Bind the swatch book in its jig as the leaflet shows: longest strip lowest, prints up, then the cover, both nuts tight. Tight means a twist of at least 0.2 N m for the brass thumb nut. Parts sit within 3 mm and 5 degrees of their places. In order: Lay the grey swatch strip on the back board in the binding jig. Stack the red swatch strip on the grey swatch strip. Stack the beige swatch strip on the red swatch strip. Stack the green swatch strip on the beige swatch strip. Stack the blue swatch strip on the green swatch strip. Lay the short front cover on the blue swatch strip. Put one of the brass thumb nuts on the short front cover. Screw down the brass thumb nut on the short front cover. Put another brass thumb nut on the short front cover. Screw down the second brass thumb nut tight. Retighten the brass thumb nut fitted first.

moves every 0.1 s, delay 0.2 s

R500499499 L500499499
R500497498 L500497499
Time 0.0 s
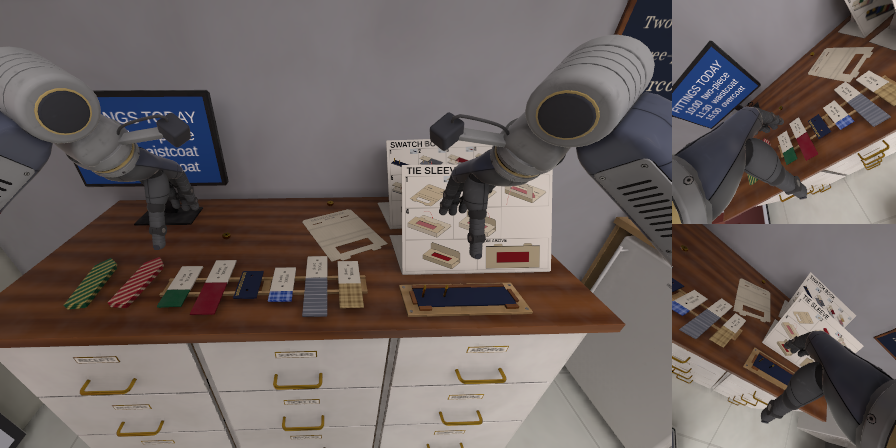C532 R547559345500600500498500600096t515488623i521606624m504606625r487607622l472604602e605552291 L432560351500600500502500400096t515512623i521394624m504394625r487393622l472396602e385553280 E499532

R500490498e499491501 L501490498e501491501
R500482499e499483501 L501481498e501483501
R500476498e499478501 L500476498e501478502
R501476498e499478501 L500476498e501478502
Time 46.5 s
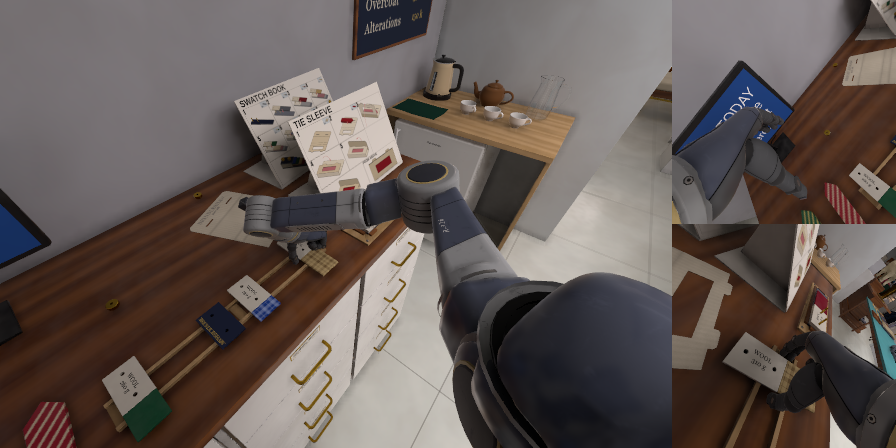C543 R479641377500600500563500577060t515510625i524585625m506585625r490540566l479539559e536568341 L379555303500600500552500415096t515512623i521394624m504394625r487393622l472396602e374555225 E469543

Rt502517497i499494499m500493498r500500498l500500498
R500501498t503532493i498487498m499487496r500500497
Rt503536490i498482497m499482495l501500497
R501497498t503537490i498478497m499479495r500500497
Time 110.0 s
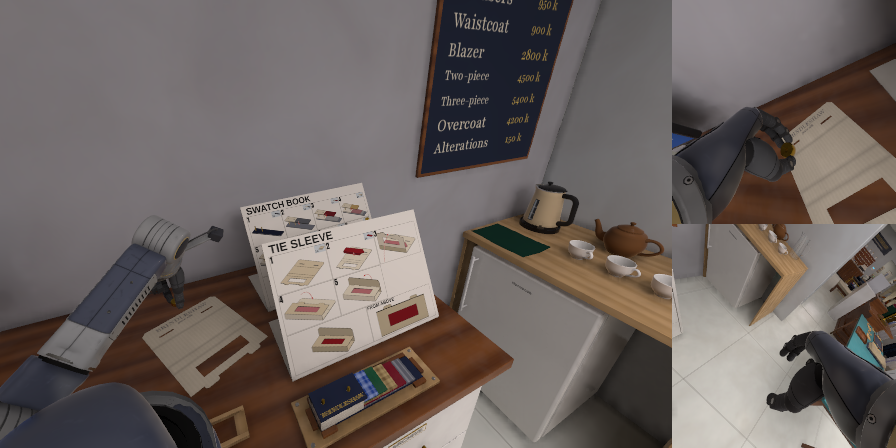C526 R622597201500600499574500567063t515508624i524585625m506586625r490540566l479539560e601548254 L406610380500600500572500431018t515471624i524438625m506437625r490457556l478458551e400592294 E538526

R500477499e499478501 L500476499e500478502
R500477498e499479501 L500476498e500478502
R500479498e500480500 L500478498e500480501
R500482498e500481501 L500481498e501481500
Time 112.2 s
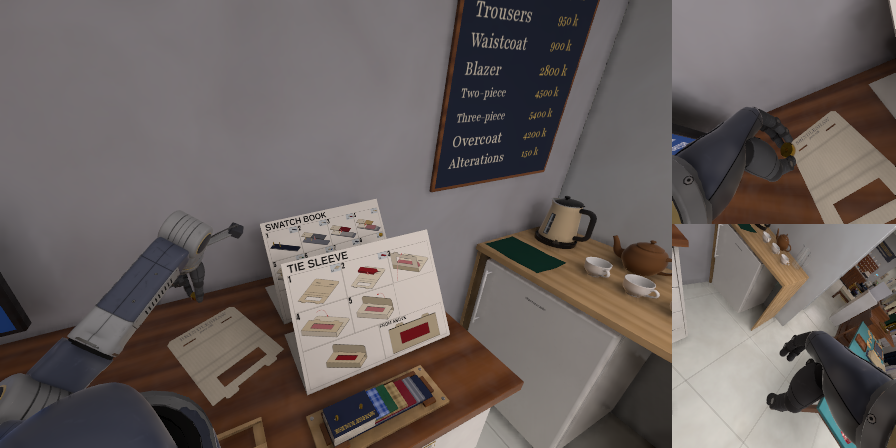C526 R622597201500600499574500567063t515508624i524585625m506586625r490540566l479539560e601548254 L416610386500600500569500427018t515471624i524438625m506437625r490457556l478458551e403591302 E538526

L526498511500504500500 B495500520
L528498512500504500500 B495500520
L530499513500504500500 B494500521
L531499513500504500500e513496518 B494500522
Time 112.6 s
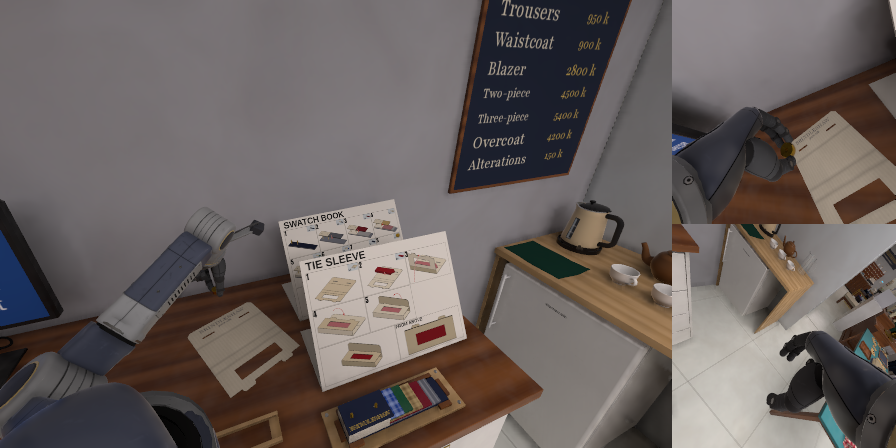C526 R622597201500600499574500567063t515508624i524585625m506586625r490540566l479539560e601548254 L427610391500600500565500424018t515471624i524438625m506437625r490457556l478458551e406589309 E538526

L531499512501505500500e514495518 B494500523
L533499511501505499500e515495518 B494500523
L534499511500505499500 B493500524
L535498511500505500500 B493500524
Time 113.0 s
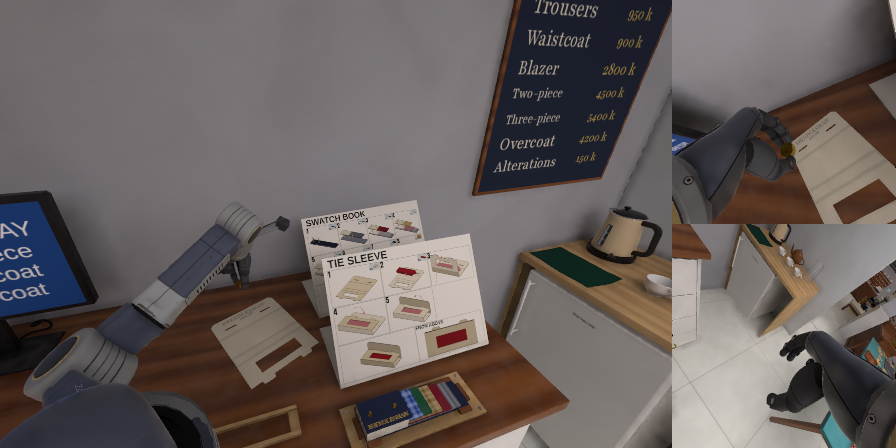C526 R622597201500600499574500567063t515508624i524585625m506586625r490540566l479539560e601548253 L440610398500600500559500419018t515471624i524438625m506437625r490457556l478458551e412588317 E538526

L535498511501505500500 B493500524
L535499510501505500500 B494500524
L535499509500505500500e521493517 B494500524
L534499508500504500500e521492516 B493500523
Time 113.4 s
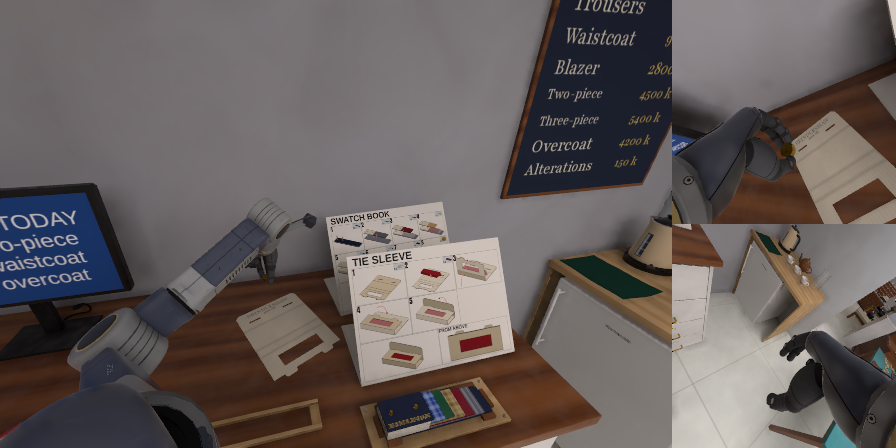C526 R622597201500600499574500567063t515508624i524585625m506586625r490540566l479539560e601548253 L456610403500600500553500415018t515471624i524438625m506437625r490457556l478458551e420586325 E538526

L534499507500504500500e521494514 B493500523
L533499506501505500500 B494500523
L532498506501505500500 B494500522
L531499505500504500500 B494500521
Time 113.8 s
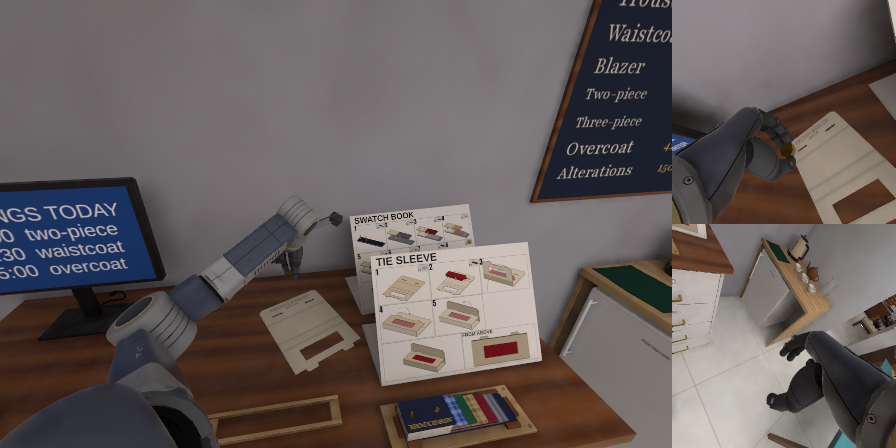C526 R621597201500600499574500567063t515508624i524585625m506586625r490540566l479539560e601548253 L471610408500600500547500412018t515471624i524438625m506437625r490457556l478458551e429583331 E538526

L530499504500504500500 B495500520
L528499504500504499500 B495500519
L526499503500504499500t502491498i499506499 B495500517
L524498502501503500500 B496500516
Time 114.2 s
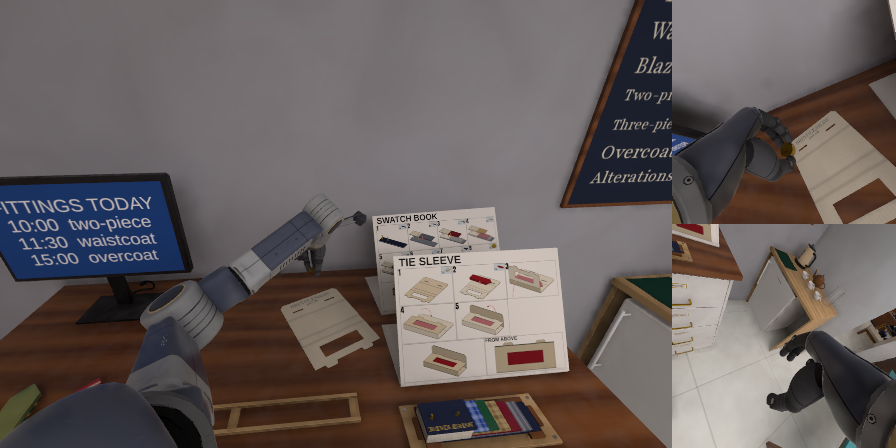C526 R621597201500600499574500567063t515508624i524585625m506586625r490540566l479539560e601548253 L485610411500600500541500409018t515471624i524438625m506437625r490457556l478458551e438582336 E538526

L522498501501503500500 B496500515
L520499501500503500500e515494505 B496500514
L517499501500502500500e513494504 B497500512
L515499500501502500500e513496504 B497500510
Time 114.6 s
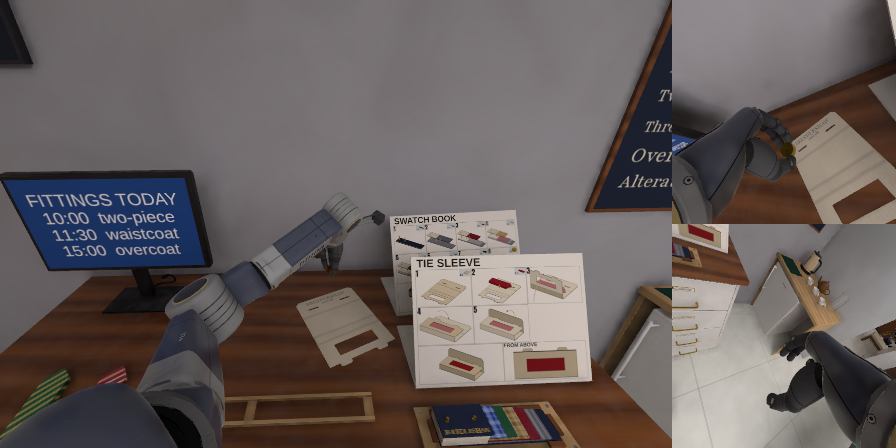C526 R621597200500600499574500567063t515508624i524585625m506586625r490540566l479539560e601548253 L495610412500600500536500407018t515471624i524438626m506437625r490457556l478458551e446581339 E538526

L513500500 B498500508
L509499499500501500500 B498500507
L507499499 B499500505
L504499499500501500500m500502500 B499500503
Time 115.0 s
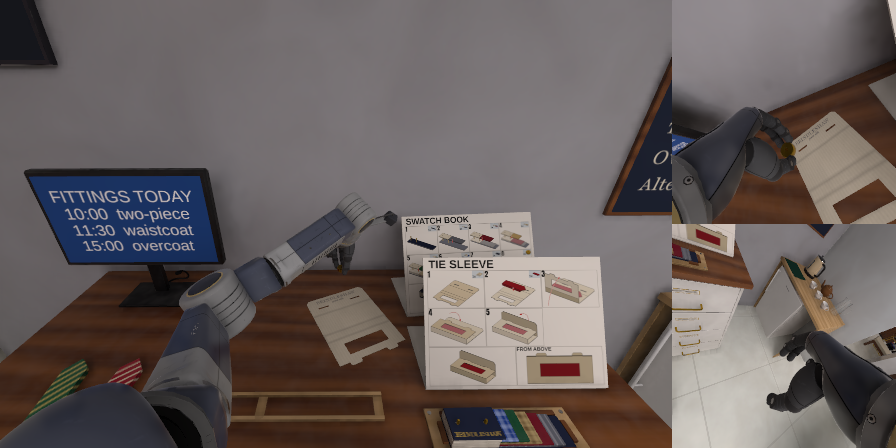C526 R621597200500600499574500567063t515508624i524585625m506586625r490540566l479539560e601548253 L502610413500600500534500406018t515471624i524438626m506437625r490457556l478458551e451579340 E538526

hold
hold
hold
E494508
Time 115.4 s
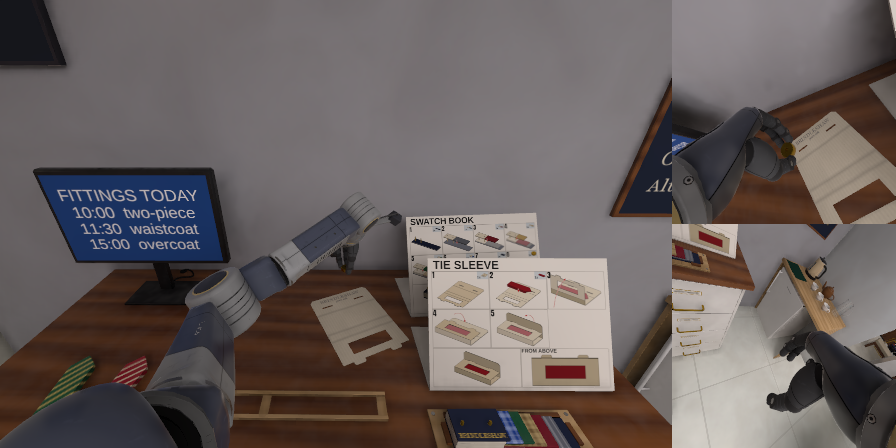C526 R621597200500600499574500567063t515508624i524585625m506586625r490540566l479539560e601548253 L504610413500600500532500405019t515471624i524438626m506437626r490457556l478458551e452579341 E538526

E477532
E456561
E442582
E441582
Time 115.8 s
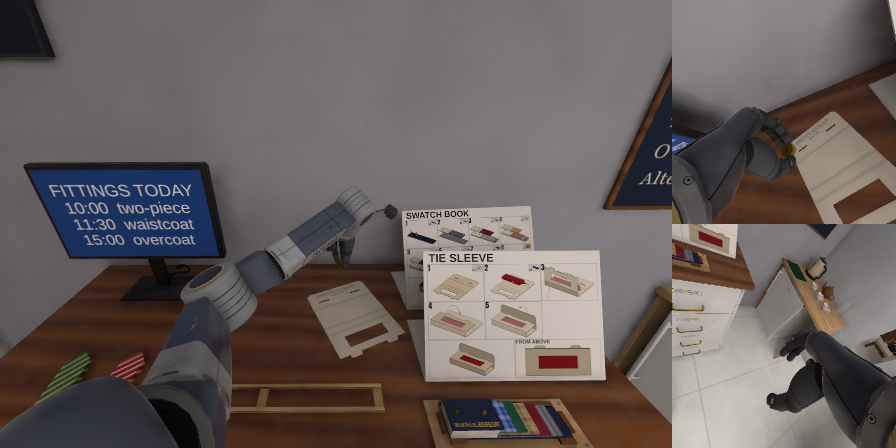C528 R622596204500600499572500570063t515508624i524585625m506586625r490540566l479539560e600547256 L499609414500600500535500406019t515471624i524438626m506437626r490457556l478458551e449578340 E536528

E457561
hold
hold
hold
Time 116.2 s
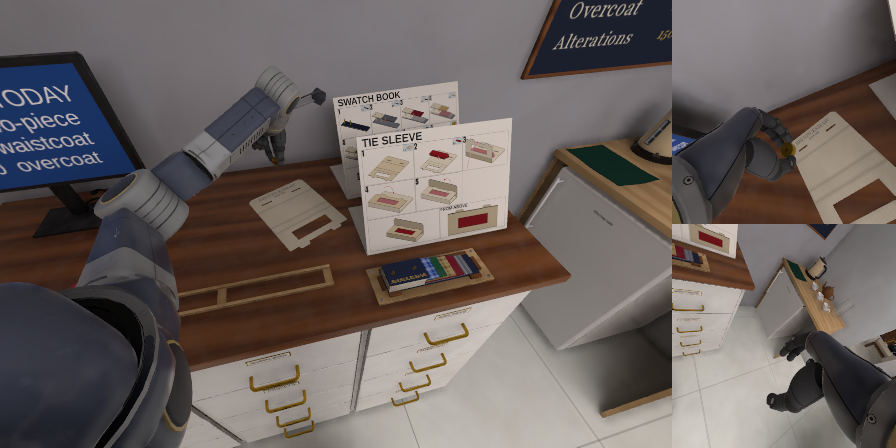C547 R624589237500600500554500584063t515508624i524585625m506586625r490540566l479539560e591540283 L455602412500600500556500417019t515471624i524438626m506437626r490457556l478458551e424571329 E523547

hold
Lt500491498i498507498m501503499
hold
hold
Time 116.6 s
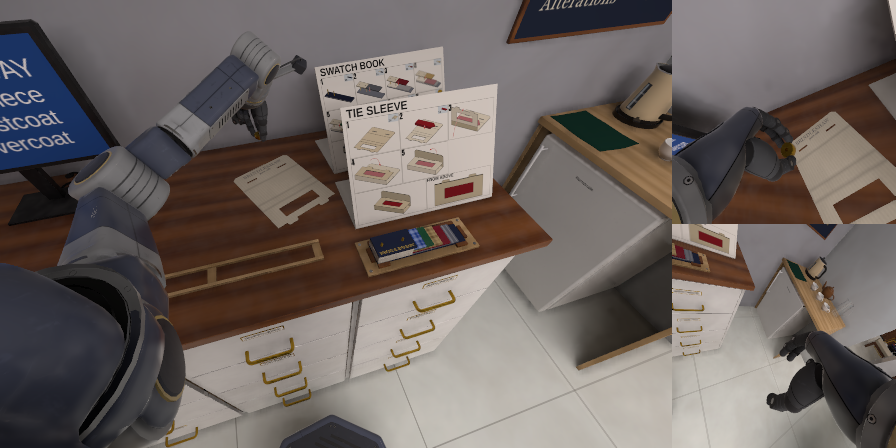C550 R624589242500600500551500586063t515508624i524585625m506586625r490540566l479539560e589539287 L449601412500600500559500419019t515471624i524438626m506437626r490457556l478458551e421570327 E521550

L503499497500499500500
L506499494
L513499489500497500500
L521499485500495500500
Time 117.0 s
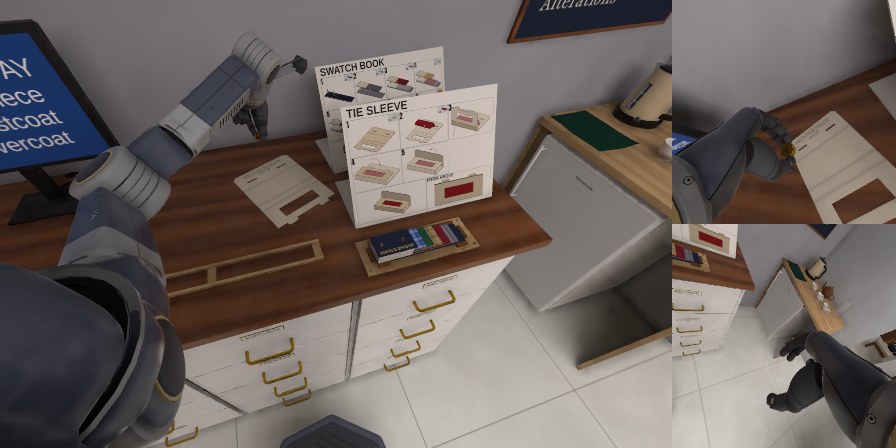C550 R624589242500600500551500586063t515508624i524585625m506586625r490540566l479539560e589539287 L450601411500600500559500420019t514471624i523438626m507437626r490457556l478458551e421570327 E521550

L531499479500493500500
L538499473500490500500e520501508
L545499468500489500500t502490497m499503498e526499510
L550498465500488500500t502488497i499508497m499504498e534501511
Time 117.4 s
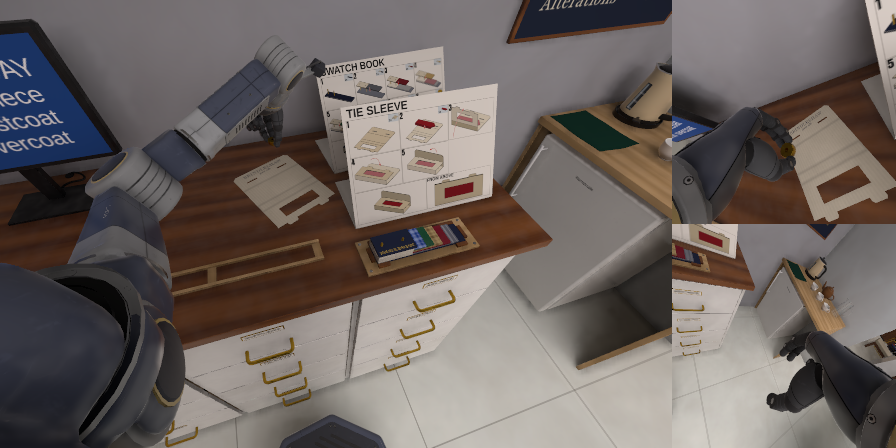C550 R624588242500600500551500586063t515508624i524585625m506586625r490540566l479539560e589539287 L461601404500600500566500425019t514471624i523438626m507437626r490457556l478458551e425571328 E521550

L552499463499487500500t503487496e540500511
L554499462499487500500e538478512
L554500463500487500500e535456511
Re498499501 L551501463500487500500i499509497m500504498e540450507
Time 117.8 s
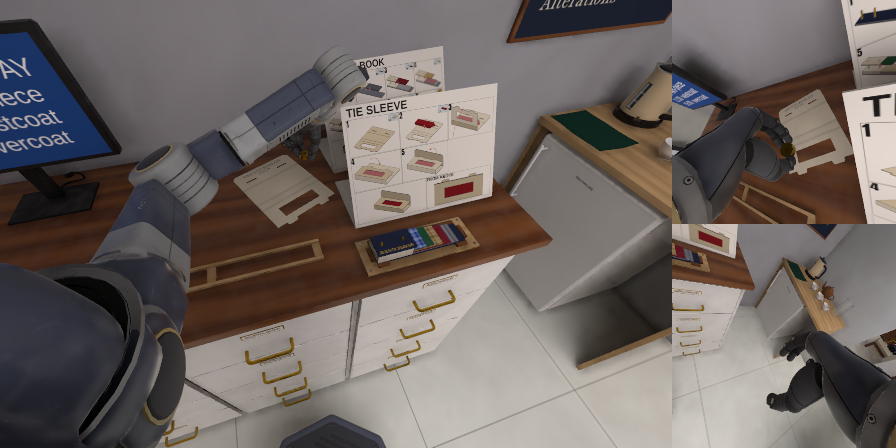C550 R624588242500600499551500586063t515508624i524585625m506586625r490540566l479539560e589539287 L483601389500600500579500439018t515471624i524438625m506437625r490457556l478458551e437571333 E521550

L551506462499486500500t501488497e547460502
L552512463499486499500e554477498
L552520464499487499500e557492494
L551526464499487500500e558504489
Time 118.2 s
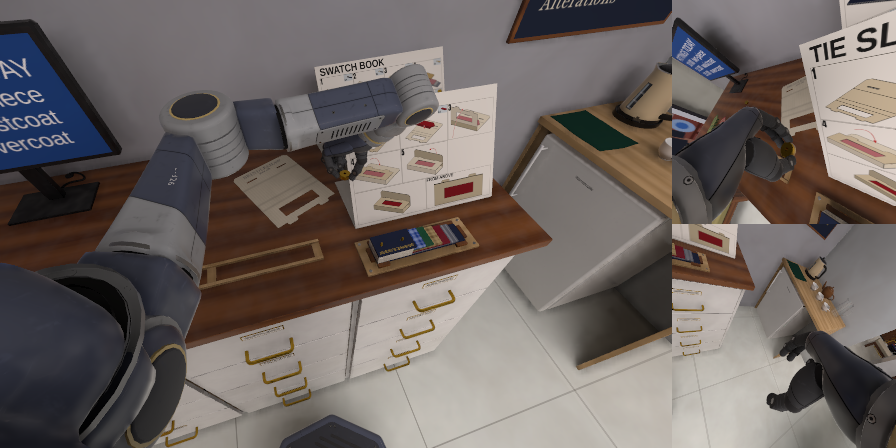C550 R624589242500600500551500586063t515508624i524585625m506586625r490540566l479539560e589539287 L506603373499600500590501456018t515471624i524438625m506437625r490457556l478458551e454554336 E521550

L546531466500488500500e554505485
L540532470500490499500e548503482
L532528476500492499500e540510483
L524522482500494499500e531514486
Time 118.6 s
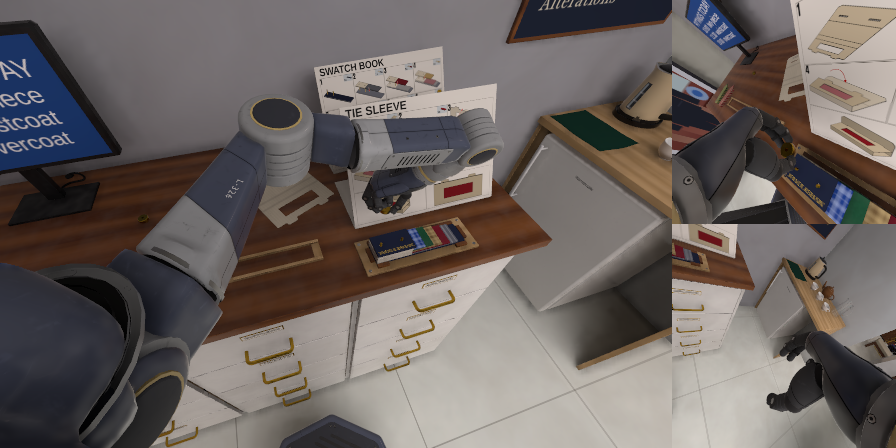C550 R623589242500600500551500586063t515508624i524585625m506586625r490540566l479539560e588539287 L527616359499600500596501473018t515471624i524438625m506438625r490457556l478458551e478553332 E521550

L514516488500496499500
L506511493
L502504497t501490498i498507498m500502500
Lt501491498
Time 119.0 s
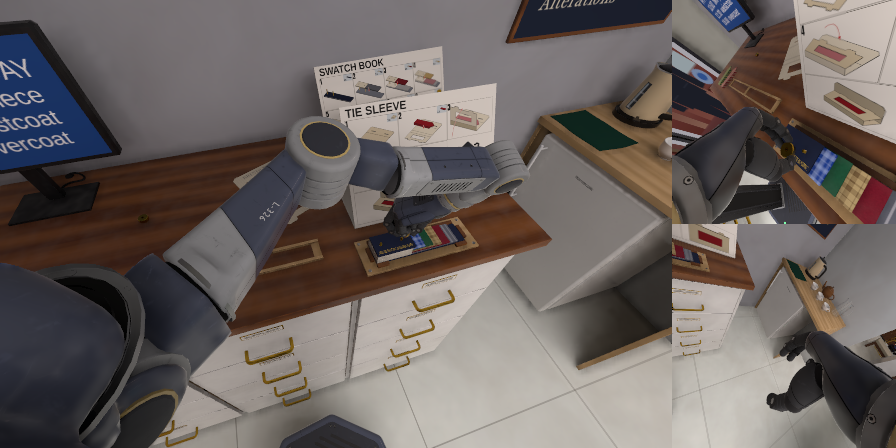C550 R623589242500600500551500586063t515508624i524585625m506586625r490540566l479539560e588539287 L537625352500600500598500481018t515471624i524438625m506438625r490457556l478458551e492557326 E521550

hold
Li499507498
hold
hold
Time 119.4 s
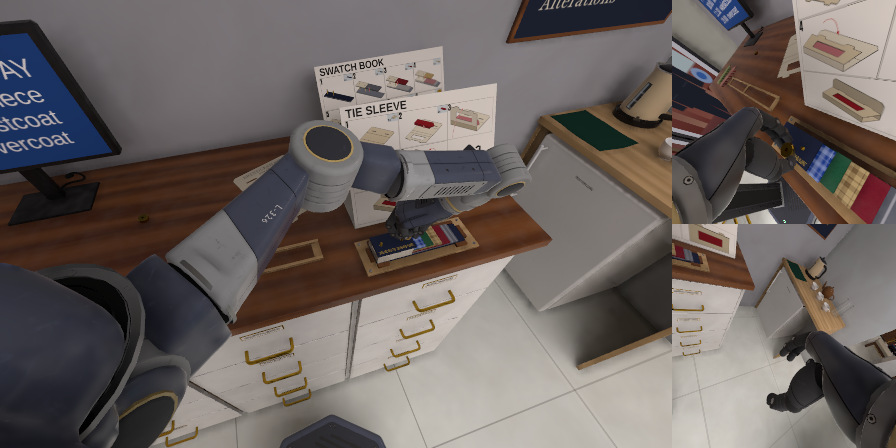C550 R623589242500600500551500586063t515508624i524585625m506586625r490540566l479539560e588539287 L538626352500600500598500481019t515471624i523438625m506437626r490457556l478458551e493558325 E521550

L497499499
L496500500
L496500500
hold
hold
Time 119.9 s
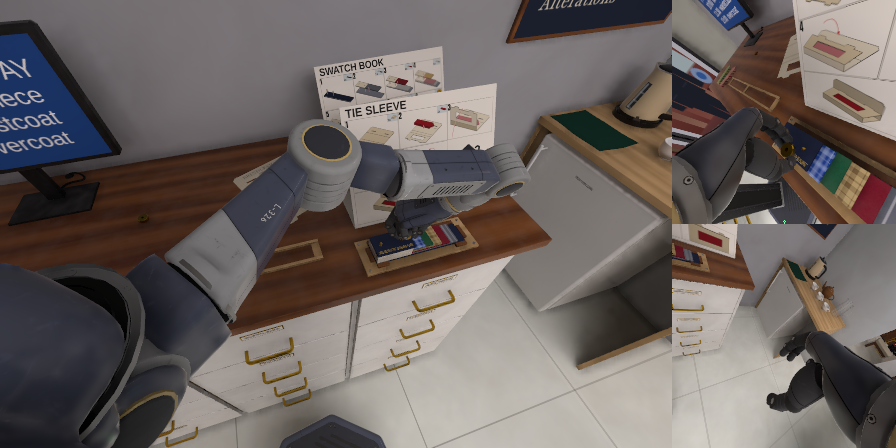C550 R623589242500600500551500586063t515508624i524585625m506586625r490540566l479539560e588539287 L538626352500600500598500481019t515471624i524438625m506437626r490457556l478458551e492558325 E521550

L498499499
L498501501
L498503504
L499506507
L499508507
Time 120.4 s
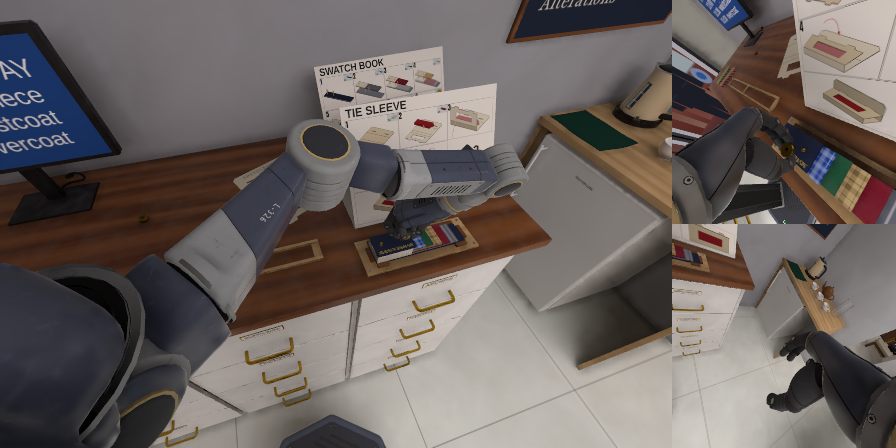C550 R623589242500600500551500586063t515508624i524585625m506586625r490540566l479539560e588539287 L537626352500600500598500481019t515471624i524438625m506437626r490457556l478458551e492559325 E521550

L499508504
L499506500500500500500
L498504499
L498504499
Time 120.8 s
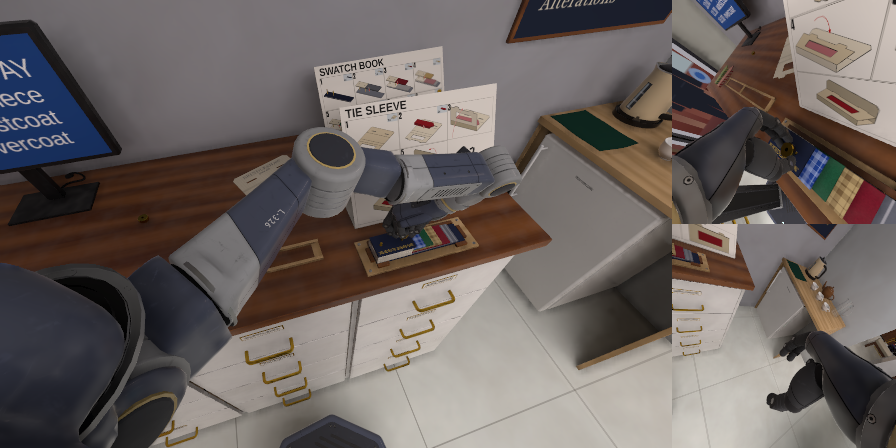C550 R623589242500600500551500586063t515508624i524585625m506586625r490540566l479539560e588539287 L537630355500600500598500481019t515471624i524438625m506437626r490457556l478458551e494561324 E521550

L498504499
L498503499
hold
hold
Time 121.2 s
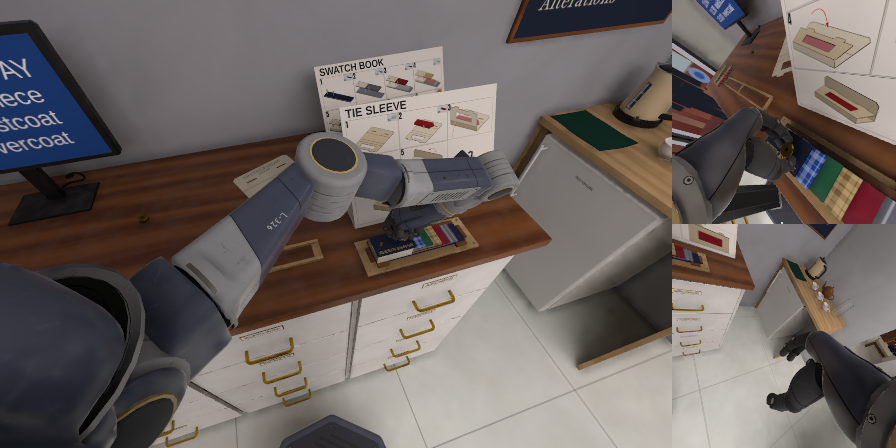C550 R623589242500600500551500586063t515508624i524585625m506586625r490540566l479539560e588539287 L537632355500600500598500481019t515471624i524438625m506437626r490457556l478458551e494562324 E521550

L498499499500513500500
L499500499500529500500t501492498i499506498m500502499e484488510
L499500500500542499500t501493498
L499499500500551499500i499505498r500500501
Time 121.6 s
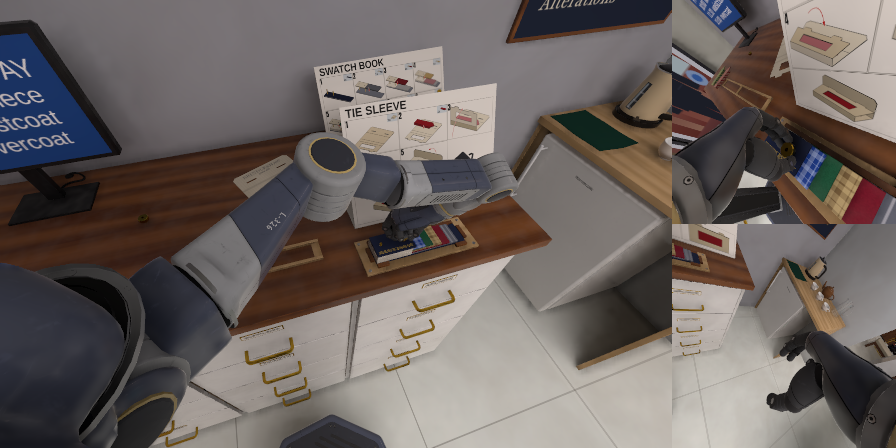C550 R623589242500600500551500586063t515508624i524585625m506586625r490540566l479539560e588539287 L537632355500600500596500474019t515471624i524438625m506437626r490457556l478458551e493562325 E521550

L499499499500554500500l500500501e464479515
L499499499500555500500t501490497i499506498m500503499
L499499499500555500500t501487497i499508498m500504499e457482511
L499500499500555500500t501485496i498509497m500505498r500500499l501500500e455483508
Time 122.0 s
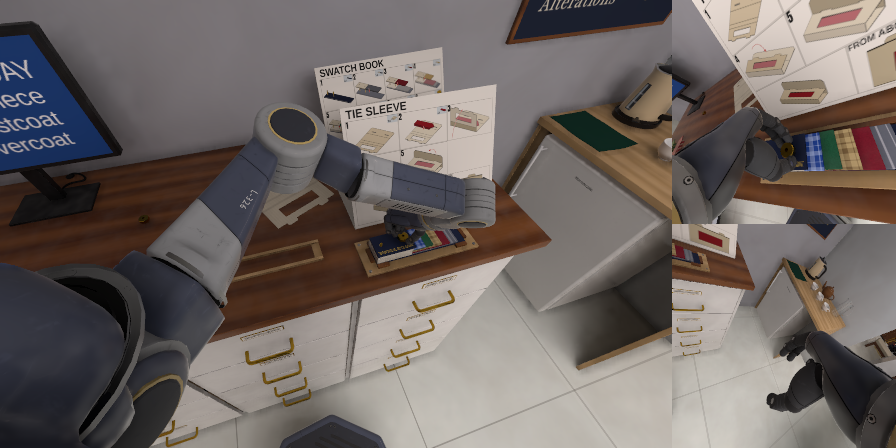C550 R624589242500600500551500586063t515508624i524585625m506586625r490540566l479539560e588539287 L538633355500600500555500416019t515472624i524438625m506437625r490457556l478458551e479554331 E521550

L499500498499555499500t501484496i498510497m500506498
L499499498499554499500t501485496m500505498e454491503
L499499498500546499500
L499500499500535499500t500490497i499507498m500504499e478494499
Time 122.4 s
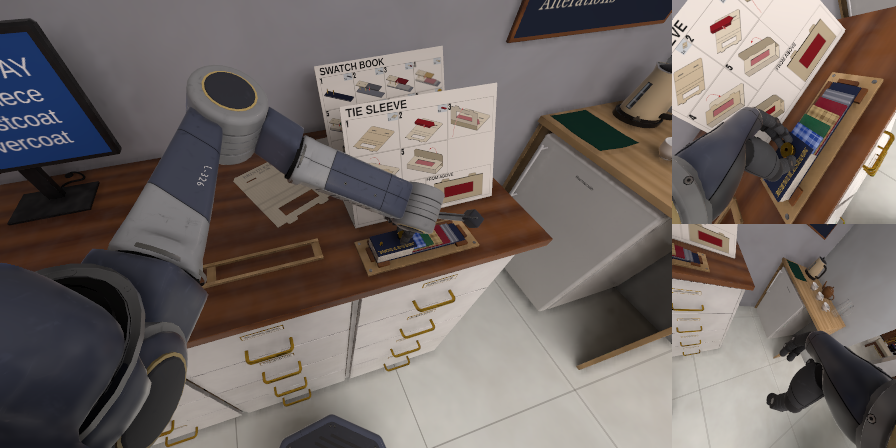C550 R624588242500600500551500586063t515508624i524585625m506586625r490540566l479539560e588539287 L538632355499600500474499403018t516471624i523438625m506438625r490457556l478458551e460546335 E521550

L500499499500519499500t500496499i500502499m500501499
L500499499500506499500t500501500i500499500m500499500
Lt500502500i500498500m500498500
Lt500503500i500497500m500497500
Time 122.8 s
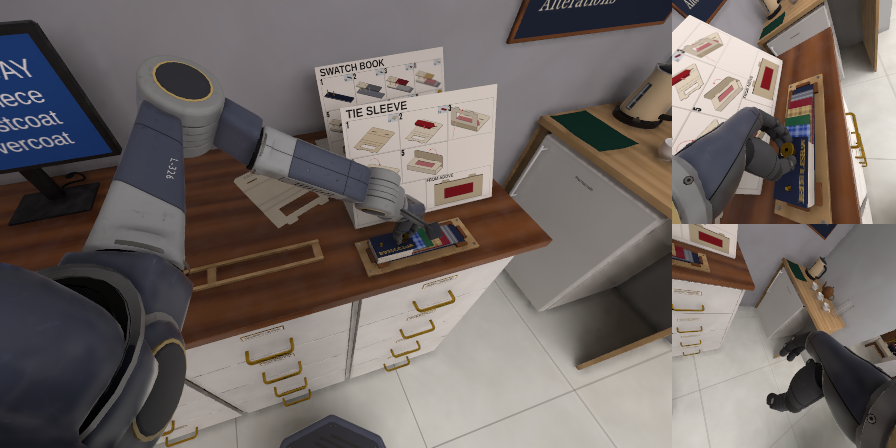C550 R624589242500600500551500586063t515508624i524585625m506586625r490540566l479539560e589539287 L538633355500600500429500430019t516471624i523438625m506438625r490457556l478458551e449544335 E521550

Li500497500m500497500
hold
Li500498500m500497500r500501502l500500502
Lm500498500r500502506l500501503
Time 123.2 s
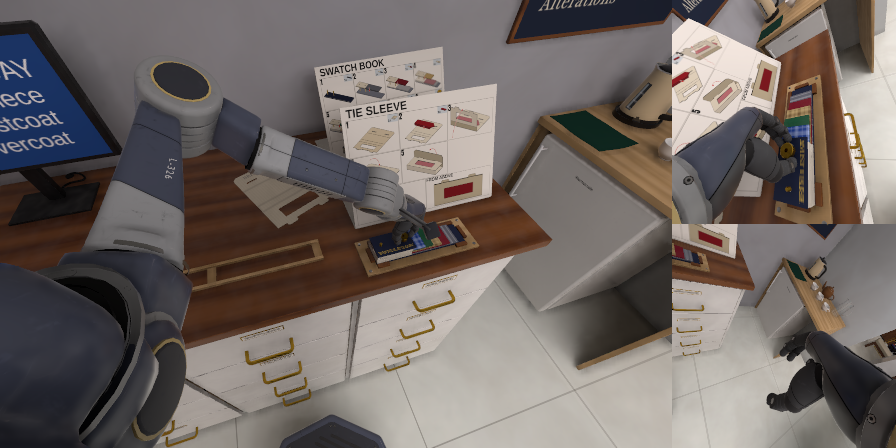C550 R624589242500600500551500586063t515508624i524585625m506586625r490540566l479539560e588539287 L538633355500600500428500430025t515474624i523434625m506434625r490457556l478458551e449544335 E521550

Lr500501504
Li500499500r500503504l501502505
Lr500502504l500501503
Ll500500503
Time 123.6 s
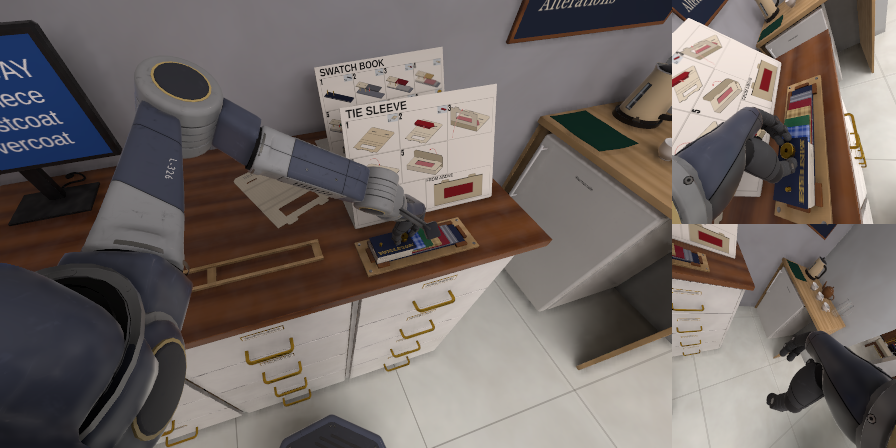C550 R624589242500600500551500586063t515508624i524585625m506586625r490540566l479539560e588539287 L538633355500600500429500430028t515475624i524432625m506432625r490459560l478459554e449544335 E521550

L498499499500498500500l500500502
L498499498500487500500r500499502
L499500498500473501500e519505501
L500500498500459501500l501500501
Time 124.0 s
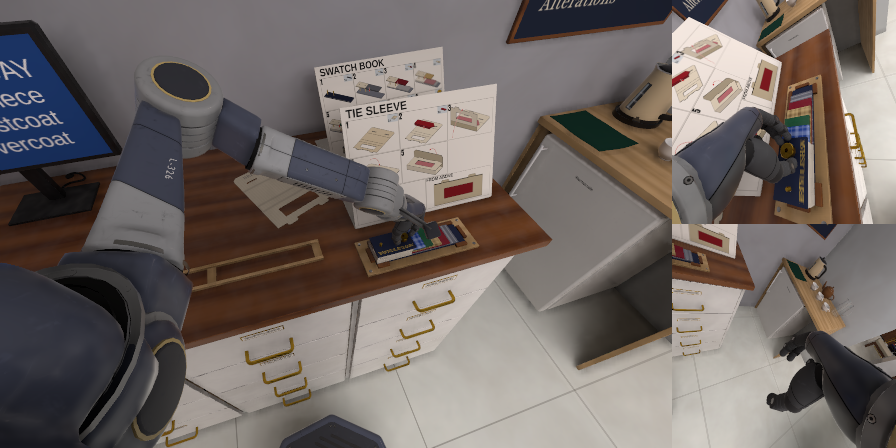C550 R624589242500600500551500586063t515508624i524585625m506586625r490540566l479539560e588539287 L538633355500600500430500429028t515475624i524432625m506432625r490461564l478460558e449544335 E521550

L501499499500450500500e542510499
L501499499500446500500l501501501
L500499500501445501500e548515493
L499500499500445501500
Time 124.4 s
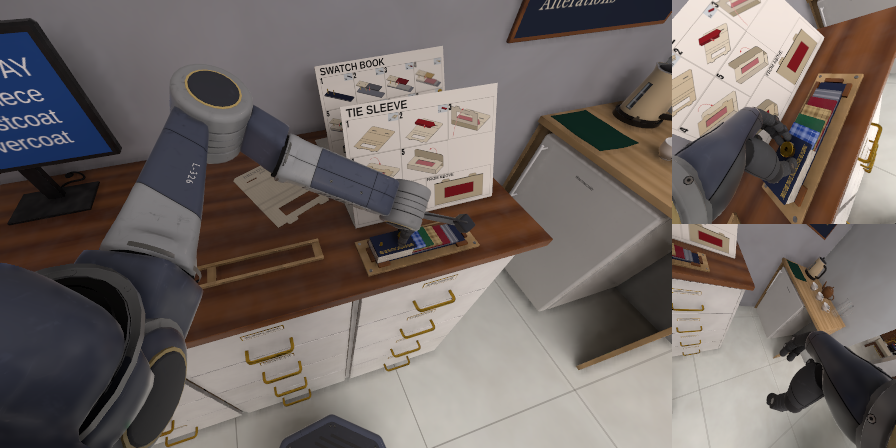C550 R624588242500600500551500586063t515508624i524585625m506586625r490540566l479539560e589539287 L538632355500600499478499402028t515475624i523432625m506432625r490460566l479460559e461547335 E521550

L499500499500445501500e547518486
L499500499500445501500
L499499499500446501500
L498500498500454500500
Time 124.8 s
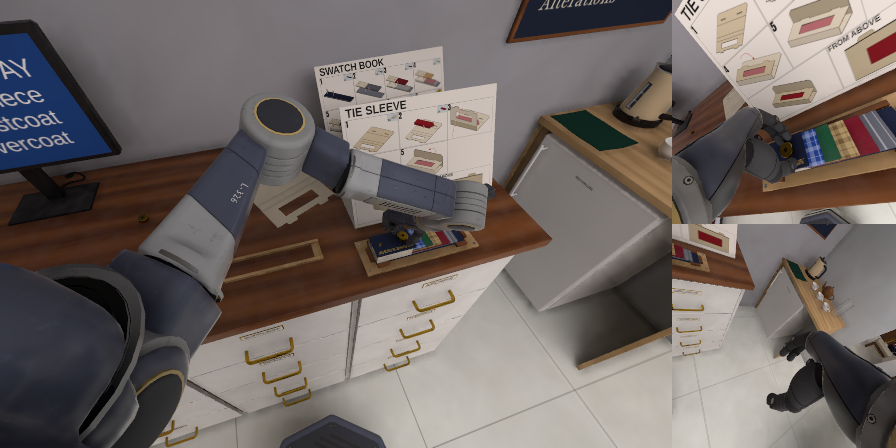C550 R624588242500600500551500586063t515508624i524585625m506586625r490540566l479539560e588539287 L538632355500600499558499418028t515475624i523432625m506432625r490460566l479461560e480554331 E521550

L498500499500466500500t500496500i500504500m500504500
L498500499500482500500m500505500e516504490
L498499499500494500500t500496500i500504500m500505500
Lt499500500i501500500m500501499
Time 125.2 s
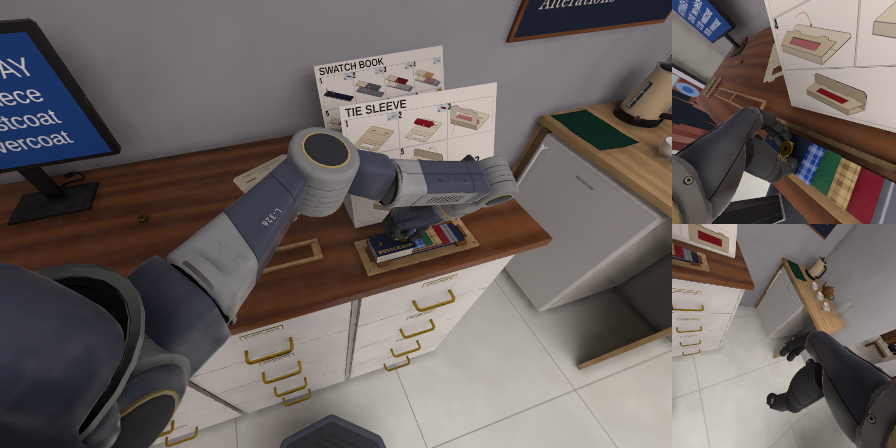C550 R623588242500600500551500586063t515508624i524585625m506586625r490540566l479539560e588539287 L538632355500600500596500473027t515474624i524433625m506432625r490460566l479461560e493562325 E521550

Lt500494498i500503499m500503498r500500499l500500499
Lt501487496i499506498m500506497r500500497l500500497
L499500499500503500500t501490498i499504499m500505499l501500497
L498499499500514500500t501488497i499506499m500507498r500500497
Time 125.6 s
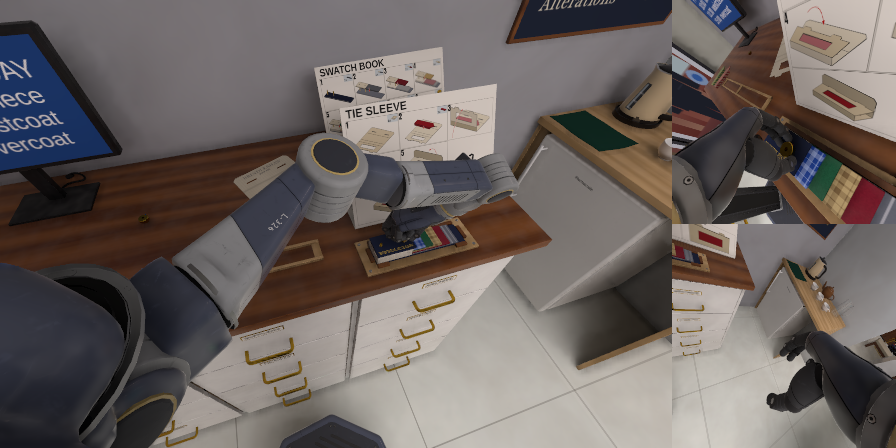C550 R623589242500600500551500586063t515508624i524585625m506586625r490540566l479539560e588539287 L538633355500600500598500479021t515471624i524435625m506435625r490460566l479461560e495562324 E521550

L498499499500527500500t501486496i499508498m500508497r500500497l501499497
L498500500500541499500t500485495
Re498501501 L498499500500550499500t500486496r500500497l500500498e467481517
L498499499500554500500r500499497l500500498
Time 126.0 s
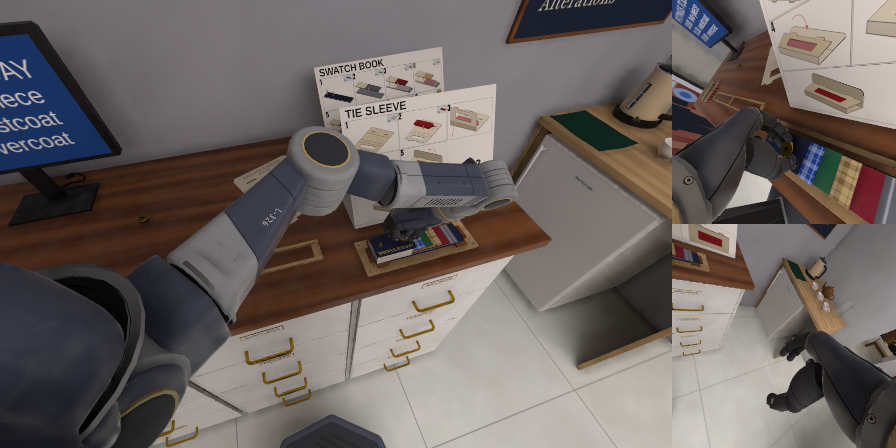C550 R623589242500600500551500586063t515508624i524585625m506586625r490540566l479539560e588539287 L538633355499600499591500459018t516469624i524436625m506436625r490460562l479461556e490560326 E521550

L498500499500554500500t501485495l500500498e460479513
L498500499500554499500t501484494m499508497r500499498l500499498
L498500498500554499500t500484495r500499498e455484508
L498500498500554500500t500485495m500507497l500499499
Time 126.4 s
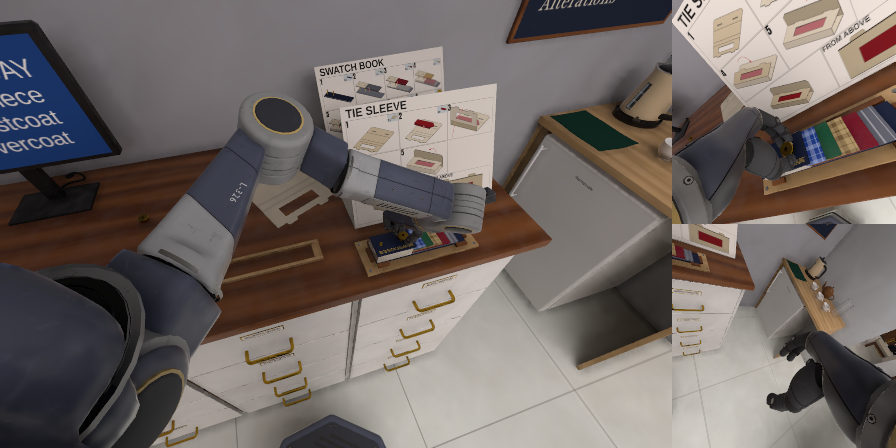C550 R624589242500600500551500586063t515508624i524585625m506586625r490540566l479539560e588539287 L538633355500600500534500406018t516469624i524437625m506436625r490459559l479460553e475552333 E521550

L498500499500553500500r499499499l500499499e457489502
L498500499499545499500
L499499499499534499500t500489497i499506498m500505498r500499499
L499499499500519499500t500496499i500502499m500502499r501500500
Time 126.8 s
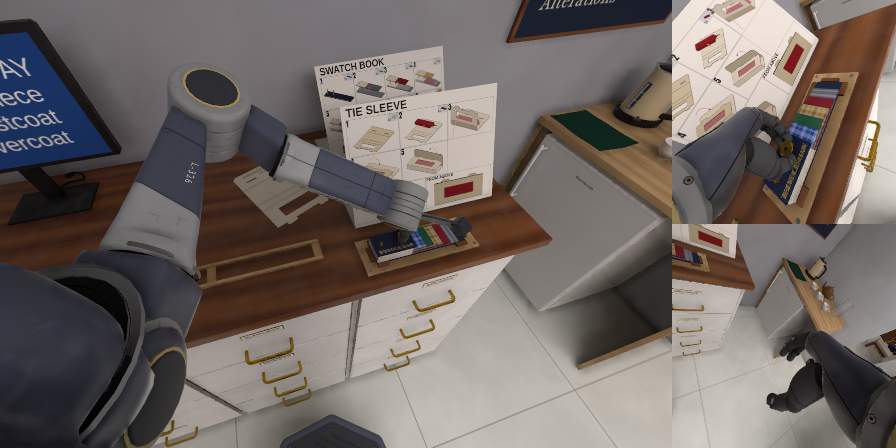C550 R624588242500600500551500586063t515508624i524585625m506586625r490540566l479539560e588539287 L538632355499600500455500411017t516469624i524436625m506436625r490459557l478459552e455545335 E521550

Lt500501500i500499500m500499500
Lt500502500i500498500m500498500
Lt500502500i500498500m500498500
L500500499500500500500i500498500
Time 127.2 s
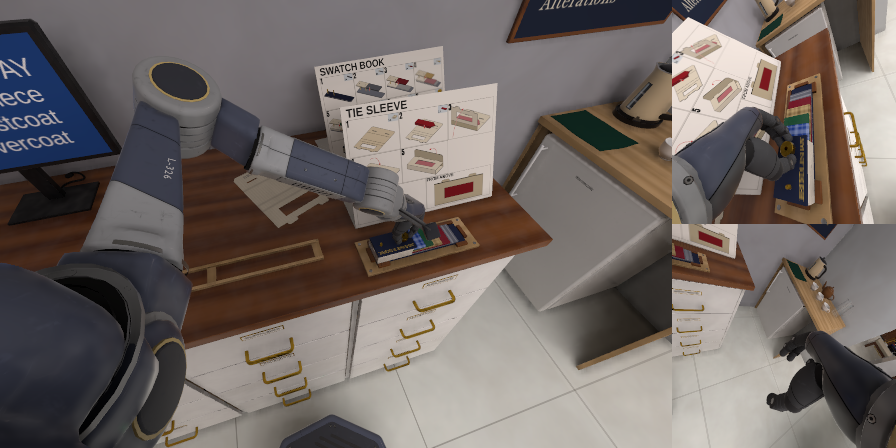C550 R624588242500600500551500586063t515508624i524585625m506586625r490540566l479539560e589539287 L537632354500600500429500430020t516470624i524435625m506435625r491458557l478459551e448544335 E521550

Lt500501500
hold
hold
hold
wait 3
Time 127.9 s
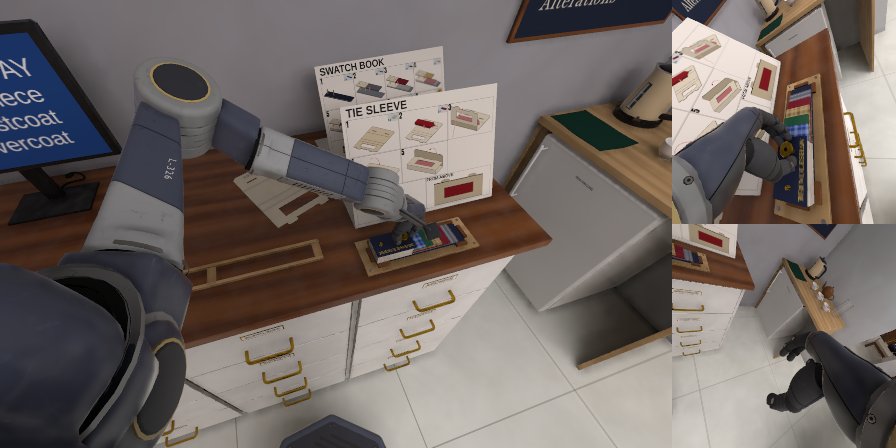C550 R624588242500600500551500586063t515508624i524585625m506586625r490540566l479539560e588539287 L538633355500600500429500430024t516472624i524433625m506433625r491458557l478459551e449544335 E521550

L500499499500487500500e508502501
L500499499500471500500r500501501l500501501e520503501
L501500499500458500500
L501499499500450500500e542510499
L500499499500446500500
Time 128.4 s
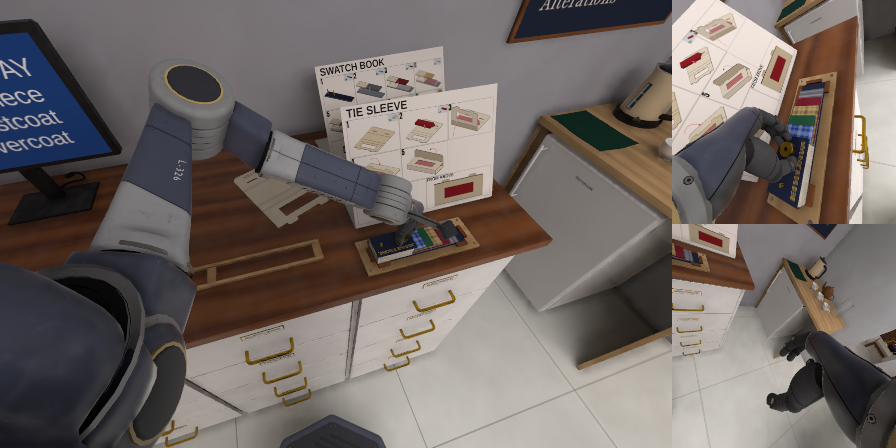C550 R624588242500600500551500586063t515508624i524585625m506586625r490540566l479539560e589539287 L538632355500600499451499413024t516472624i524433625m506433625r491459557l478459552e453545335 E521550

L500499499501445501500t500501500m500499500r499500502l500500502e548517493
L499500499500445501500e550517489
L499499499500445501500t499501500
L499499499500445501500i499499500r500500502l500500502
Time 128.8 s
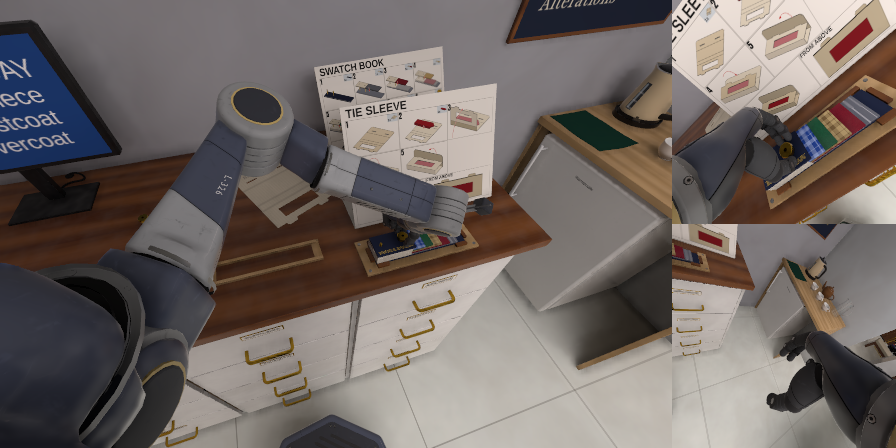C550 R624589242500600500551500586063t515508624i524585625m506586625r490540566l479539560e588539287 L538633355501600500529499404025t516473624i524433625m506433625r490459559l478460553e470551334 E521550

L499500499500446501500t499501500e539522481
L498500499500455501500r500500502
L498499499500466500500t500497500i500503500m500503500r500500505l501501505
L498500499500481500500i500504500m500499500l501501504
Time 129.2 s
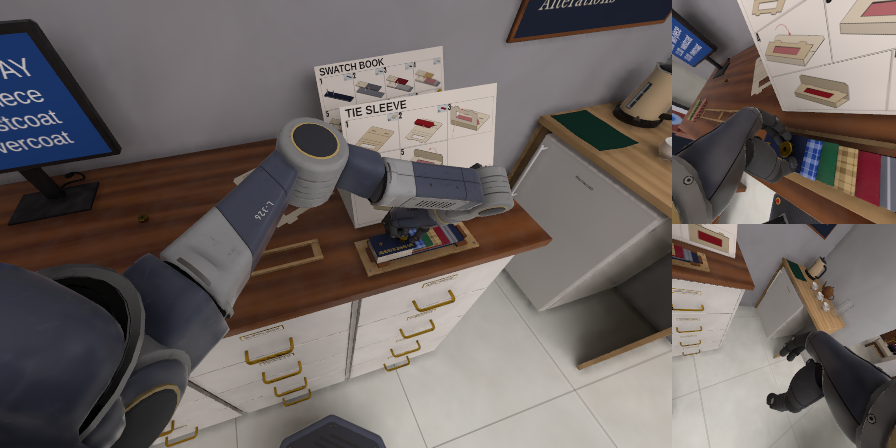C550 R623588242500600500551500586063t515508624i524585625m506586625r490540566l479539560e588539287 L538632355500600500590500456027t515474624i523432625m506432625r490459561l478460555e488559327 E521550

L498500499500494500500i500504500m500499500
Lt500497500i500504500m500499500
Lt500499500i500501500m500502500
L499499499t501489497i499506498m500507498r500500498l500500498
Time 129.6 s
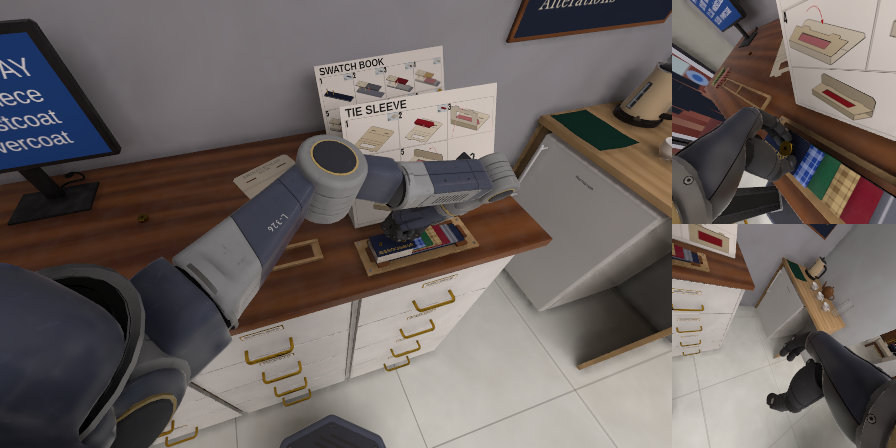C550 R623588242500600500551500586063t515508624i524585625m506586625r490540566l479539560e588539287 L538632355500600500598500479023t515471624i524435625m506432625r490459566l479461559e494563324 E521550

L499499499500503500500t501486496i499507498m500508498r500500497l501500497
L499499499500514500500i499507498
L499499499500527499500t501485495i499508497m499507497r500500497l501499497e484489511
L498499499500540499500t501484495i498510497m499508497r500500497
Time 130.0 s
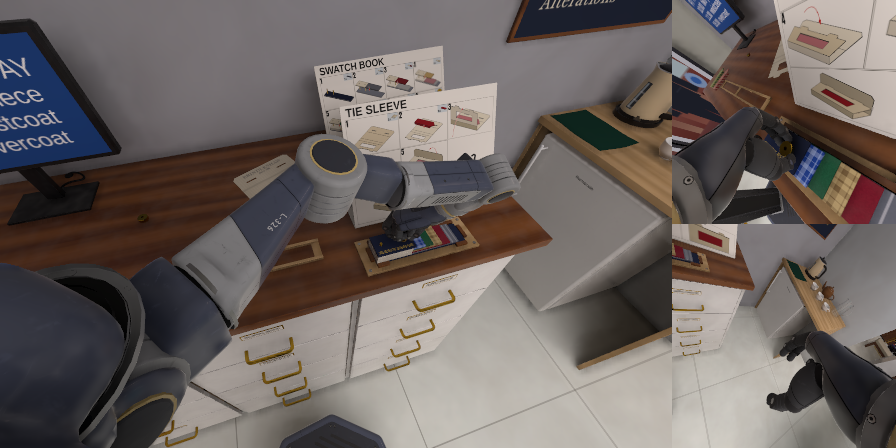C550 R623588242500600500551500586063t515508624i524585625m506586625r490540566l479539560e588539287 L538632355500600499597500474018t516469623i524436625m506434625r490459563l479461557e494563324 E521550

L497499499500550500500t501485495i498509497m500507497l500500498e468481517
L497499499500554500500t501483494i498511497m500508497r500500497l500500498e465477515
L498499499500554499500t501480493i499512497m500509497l500500498
L498499499500554499500t501478492i499512496m500510496r500499497l500499498e457482511
